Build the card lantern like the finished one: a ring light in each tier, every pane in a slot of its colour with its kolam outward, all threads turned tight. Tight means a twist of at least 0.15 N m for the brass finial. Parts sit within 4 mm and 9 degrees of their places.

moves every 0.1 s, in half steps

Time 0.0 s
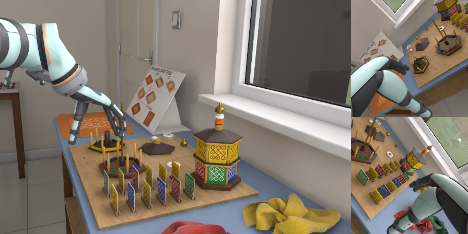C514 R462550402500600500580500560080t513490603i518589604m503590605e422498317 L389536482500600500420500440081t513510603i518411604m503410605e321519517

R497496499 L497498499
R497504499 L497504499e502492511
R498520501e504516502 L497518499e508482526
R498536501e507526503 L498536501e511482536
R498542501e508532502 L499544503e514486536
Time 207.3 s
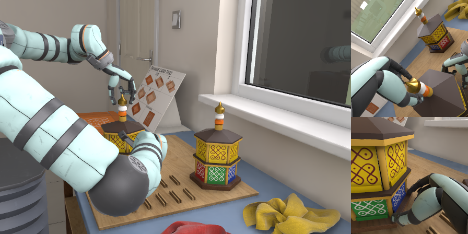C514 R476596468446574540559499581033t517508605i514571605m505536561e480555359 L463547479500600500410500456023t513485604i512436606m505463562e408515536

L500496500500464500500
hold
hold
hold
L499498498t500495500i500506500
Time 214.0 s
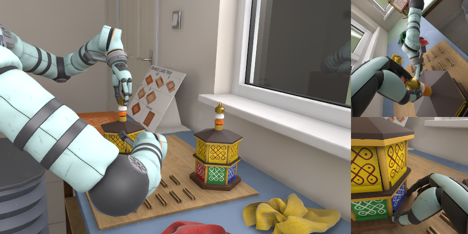C514 R476596468446574540559499581033t517508605i514571605m505536561e480555359 L462547479499600500446500584012t514478604i513443605m505463556e397532537

L501496497500610500500m500500498e566492476
L501498497499604498500
L499496498499588498500
L499496498502566499500i501510497m500499499
L499496498502536499500
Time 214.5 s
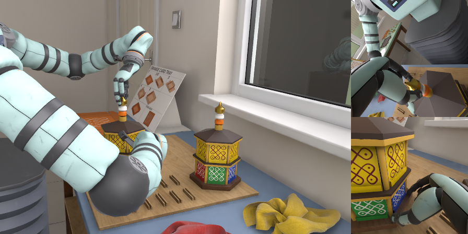C514 R476596468446574540559499581033t517507605i514570605m505536561e480555359 L462547479500600499530501595012t514478604i513444605m505463554e412527531

L500496500
hold
hold
Lt500495499i501505499
L499496498500496500500t501500500i500501500
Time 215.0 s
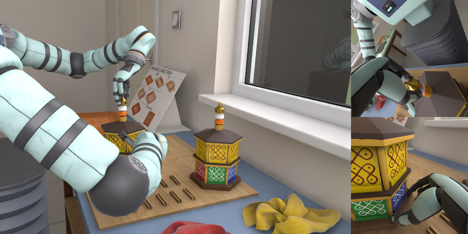C514 R476596468446574540559499581033t517508605i514571605m505536561e480555359 L462547479500600500534500594013t514479604i513443605m505462553e413526531

L499496498500480500500t500501500i500499500
L500498500501462502500t500502500i500498500
L500498500501436502500t500502500i500498500e462524511
L499498498500416500500t500502500i500497500
L497498499500408500500t500504500i500496500m500501503
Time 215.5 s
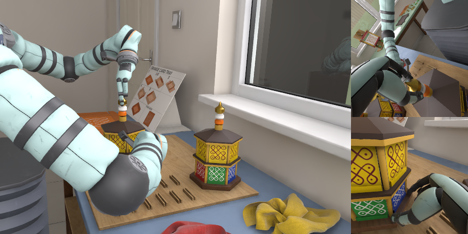C514 R476596468446574540559499581033t517508605i514571605m505536561e480554359 L462547478499600500479500598018t514482605i513440605m505462553e404530534

L498498501500406500500t499503500i500496500m500501506e445510519
L500498500500406500500m500501506
L502498499500406500500m500500505e468492514
L499498498500406500500m500500504
L499498498500406500500e503474508
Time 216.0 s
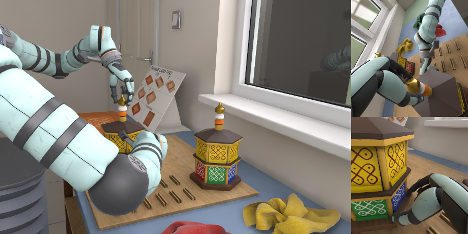C514 R476596468446574540559499581033t517508605i514571605m505536561e480554359 L462547479499600500411499545022t513485605i513437605m505464561e394528539

L502498499500406500500
L502498499500406500500
L499498498500406500500
L500496500500408500500
L502496499500422500500e570438476
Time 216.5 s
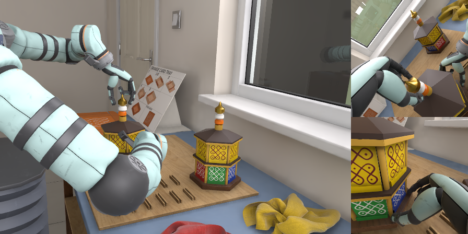C514 R476596468446574540559499581033t517508605i514571605m505536561e480554359 L462547479499600499408499461022t513485605i513437605m505464562e406515537

L502496499500442500500
L500496500500468500500
L499496498500488500500
L497498499
hold
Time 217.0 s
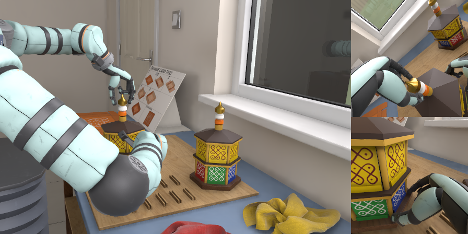C514 R476596468446574540559499581033t517508605i514571605m505536561e480555359 L462547479500600500418499443022t513485605i513437605m505464562e414506534

Lt500497500i500503500
Lt500495500i500505500
L502498499t500495500
Lt500495500i500505500
Lt500496500i500505500
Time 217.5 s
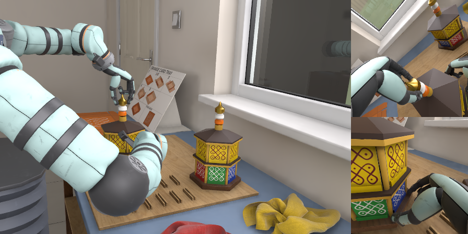C514 R476596468446574540559499581033t517508605i514571605m505536561e480555359 L462547479500600499418499443014t513480605i513442605m505464562e414507534

L499498498502502499500t499500500i500505500
Lt500497499i500503499
Lt500493498i501507498m500500498
L498498501500504500500t501488497i502510497m500500497
L498498501500520500500
